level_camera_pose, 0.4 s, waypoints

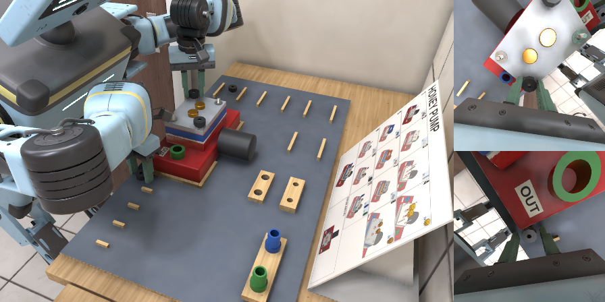R -200 600 667, 0 100 1, 81 0 -59, 42. L -82 485 865, 0 100 0, -99 0 -16, 29. Base. Camera 626, 1 62 78, 100 -1 0
R450650417500600501581500441042 L480621466500600500401500484029 B500500500

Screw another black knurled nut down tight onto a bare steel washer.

R450650417500600501581500441022 L479621466500600500401500486044
